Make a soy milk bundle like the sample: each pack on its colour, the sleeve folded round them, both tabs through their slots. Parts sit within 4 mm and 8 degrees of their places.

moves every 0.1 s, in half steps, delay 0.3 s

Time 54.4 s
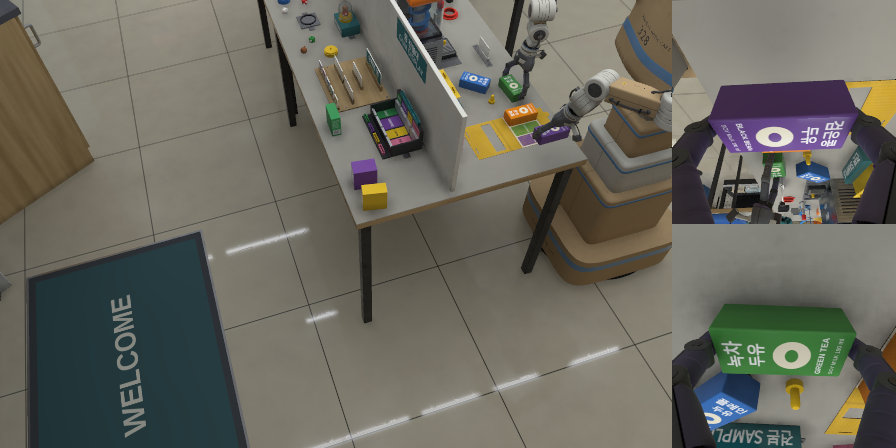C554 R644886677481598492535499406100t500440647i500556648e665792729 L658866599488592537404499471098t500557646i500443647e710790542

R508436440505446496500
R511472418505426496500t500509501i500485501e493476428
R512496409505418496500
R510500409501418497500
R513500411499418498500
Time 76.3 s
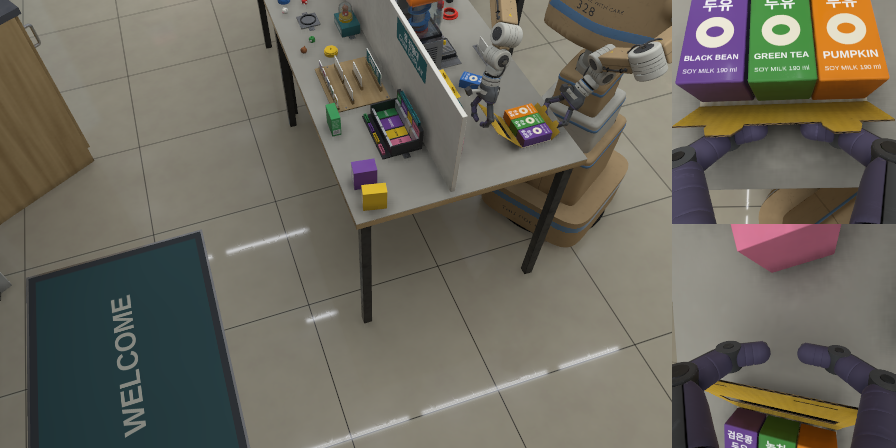C554 R604874619484594469468524592020t500481630i500518631e620788691 L666891636434572479470499595025t500521630i500480631e715804607

R583470525528496465500
R583480525530496464500 L501498502
R588488526529498462500 Lt500501501
R589500528529498462500
R585514529528496465500
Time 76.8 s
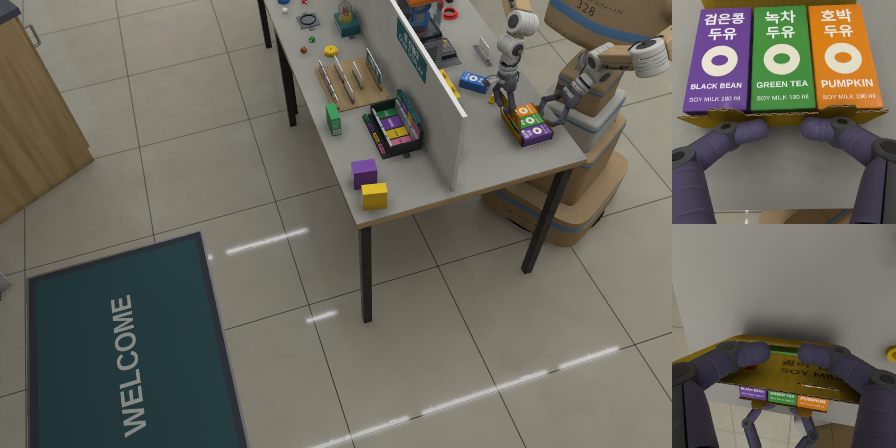C554 R627864626509599489471513595020t500481630i500518631e627781687 L663889635433571479470499595025t500521630i500480631e715801606

R582526528523496470500
R575538526514498480500
R564544524506500492500
R550538520
R537528514
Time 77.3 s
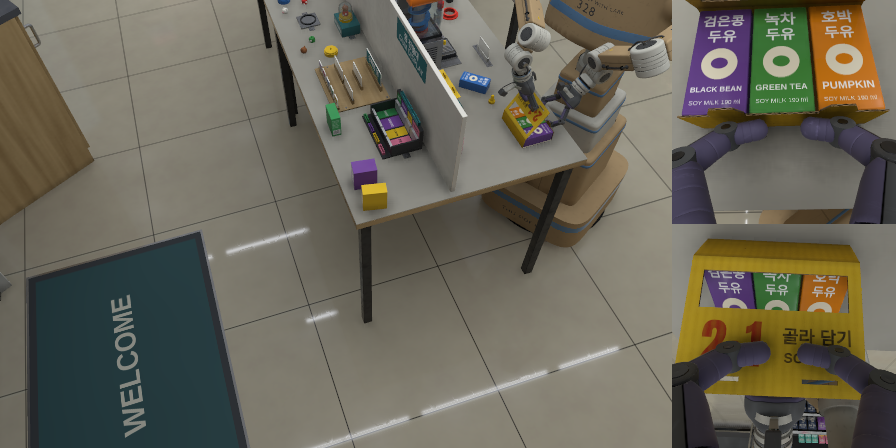C554 R649869633536593511470500595020t500481630i500518631e637788680 L663889635433571479470499595025t500521630i500480631e715801606

R523516511
hold
hold
hold
hold
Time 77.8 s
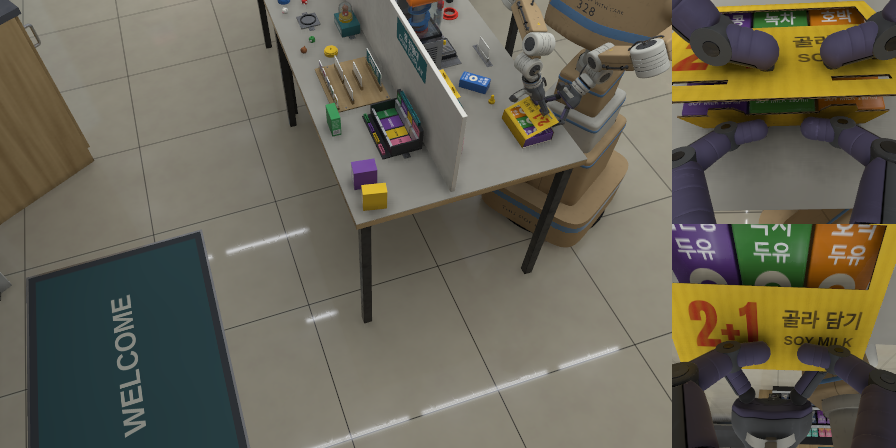C554 R658876636537592512470500596020t500481630i500518631e634793681 L663889635433571479470499595025t500521630i500480631e715801606

hold
R499498504 Lt500501500
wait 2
R506508504
R508518506 L501496504
R508518506 L503496503
R506514504
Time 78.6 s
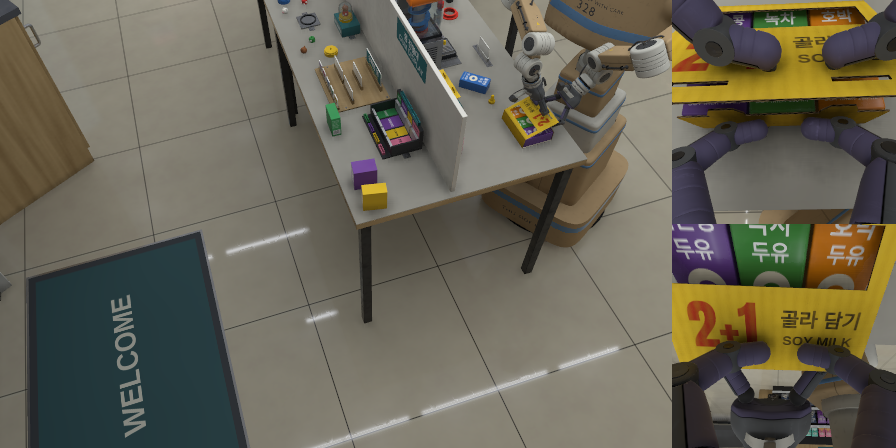C554 R658876636537592511470500596020t500481630i500518631e633793681 L663889635433571479470499595025t500521630i500480631e715801606

R506512504 L503498501498500501500
R503510503 Lt500500501
R503508503 L501496504t500499500
R503504503
R501502504
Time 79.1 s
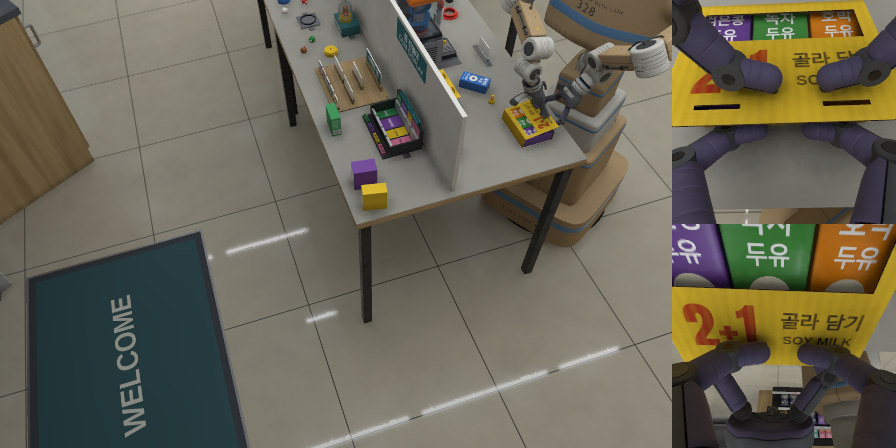C554 R659881636537592511470500596020t500481630i500518631e634796681 L663889635433571479470500595026t500522630i500480631e715801607

hold
hold
hold
hold
R499502503 L505498502
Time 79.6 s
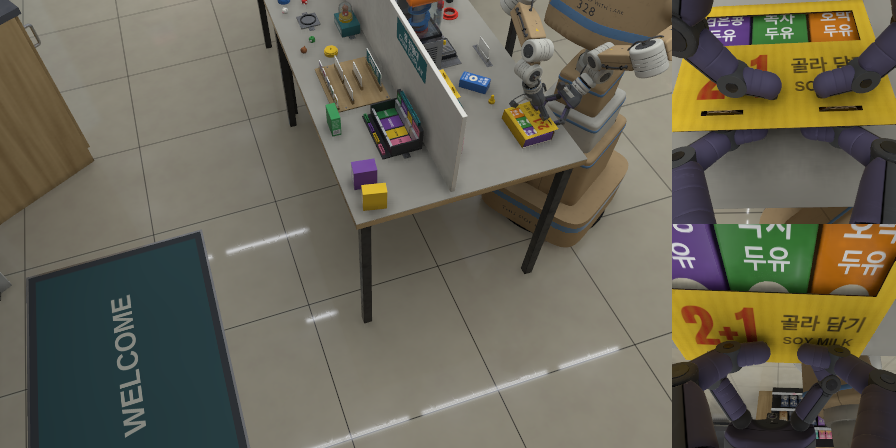C554 R659883636537592511470500596020t500481630i500518631e634797681 L663889635433571479470500595025t500521630i500480631e715801607

R498504501 L508498504
R498504501 L510496505
R499504503 L513496506
R499502503 L513498508
R499502503 L513498506
Ri500501500 L510496505
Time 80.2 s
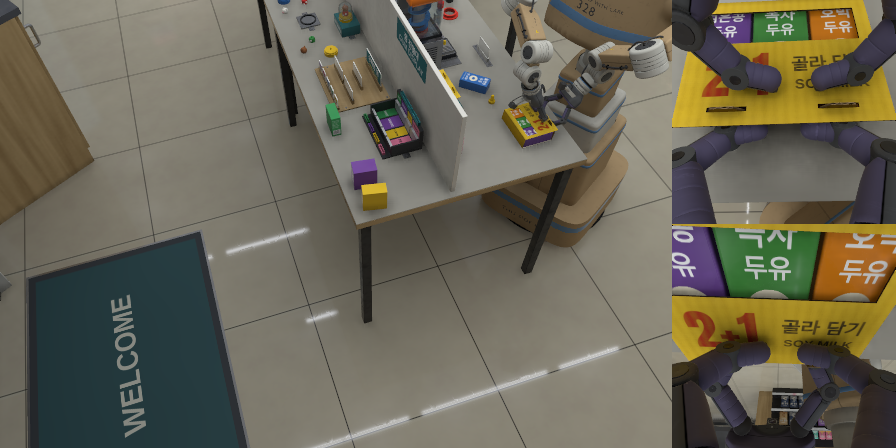C554 R658884636537592511470500596020t500481630i500518631e635798680 L665889635433571479470500595025t500521630i500480631e715801607

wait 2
Rt500500501
Rt500497501i500504501 Lt500503500i500497500
R499480504t500484502i500517501 L515488507501500497500t500513502i500485504
R499456504t500476508i500520507 L534476511502500495500t500516507i500483508
R484432510498500507500t500483507i500517508 L543448502505500485500t500513507
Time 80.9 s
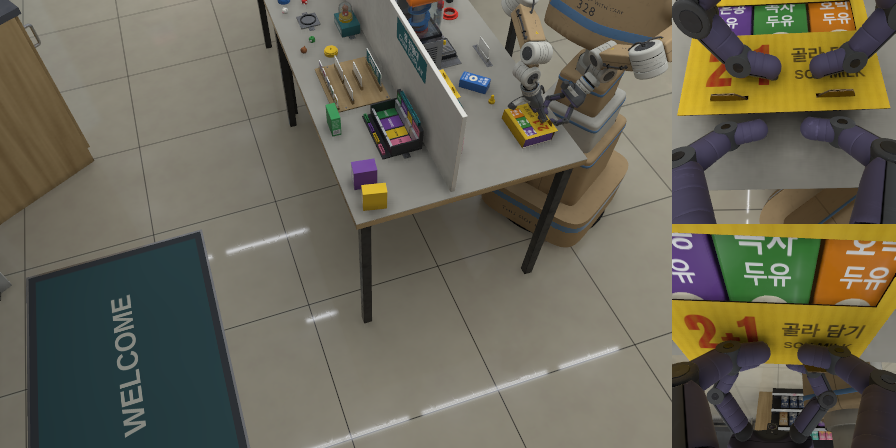C554 R658885636537592511470500596020t500481630i500518630e635798680 L666889636433571479470500595025t500521630i500480631e715802607

R464414517497500514500t500494504i500508506 L542420487508498469500i500493504
R444410522494500519500 L538404476510498458500
R437418525494500524500t500502500e477420536 L534402471513500453500
R440430523494500524500e486428533 L527410475512502457500t500501500
R456450520496500518500e495450523 L522430484512502468500t500501500
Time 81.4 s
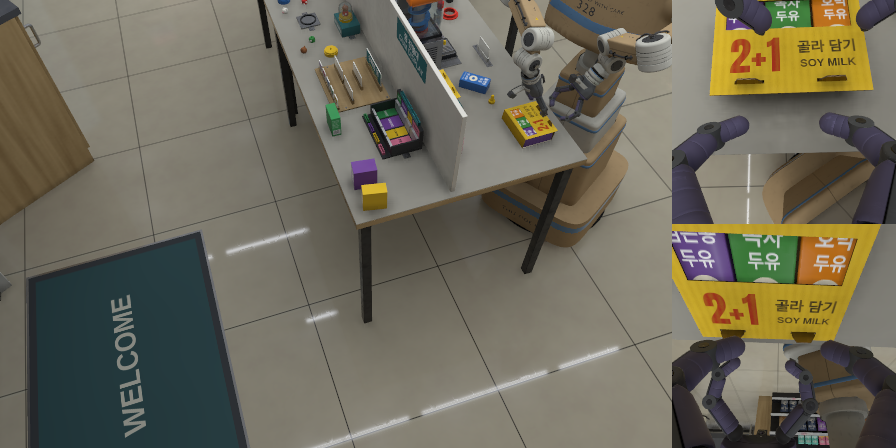C554 R652869637530595509471500596061t500461637i500539638e628784686 L676877635445582483469500595058t500538637i500463638e720786602

R474470511t500499500 L512458492508500480500
R491488505t500499501
R499496503501498502500
hold
R503498503500500500500
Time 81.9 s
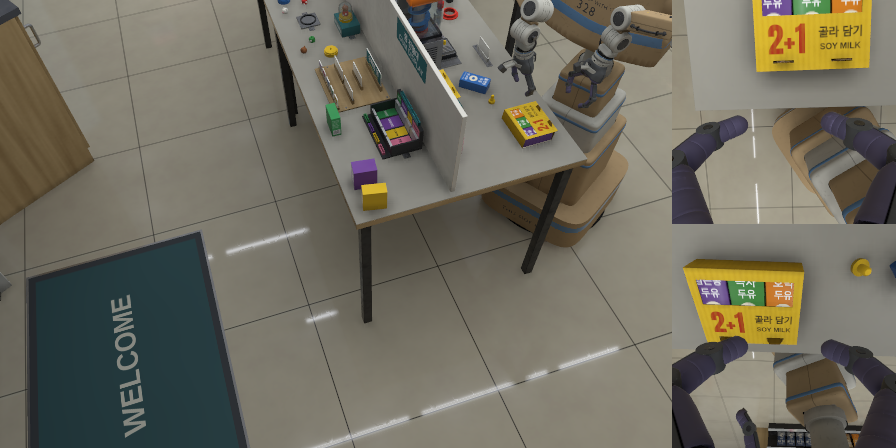C554 R639856641516599505471500596059t500462637i500538638e625772692 L682860630470595491470500595059t500538638i500463638e731772597

hold
hold
hold
hold
hold
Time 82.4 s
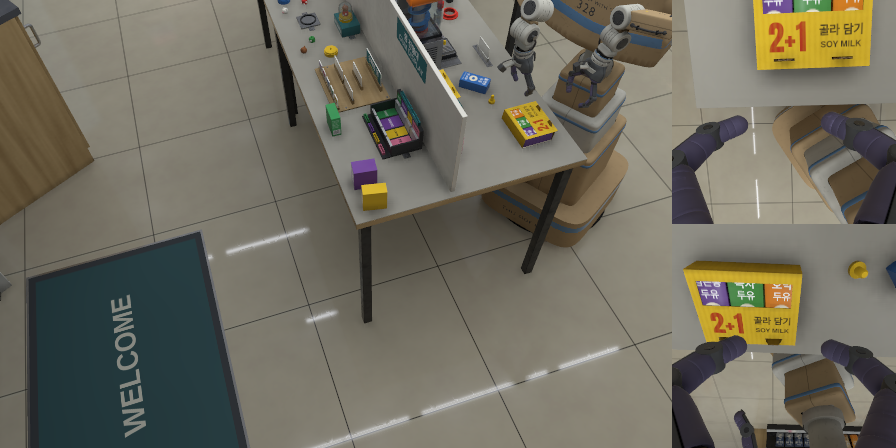C554 R639856641515599505470500595060t500462638i500538638e626772692 L682860630471595491470500595059t500538638i500463638e731772598

hold
hold
hold
hold
hold
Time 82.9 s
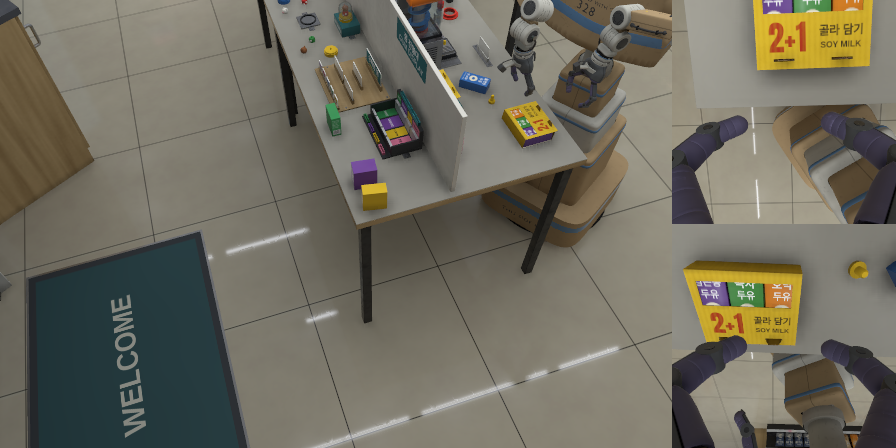C554 R639856641515599505470500595060t500462638i500538638e626772692 L682860629471595491470500595059t500538638i500463638e731772598

done
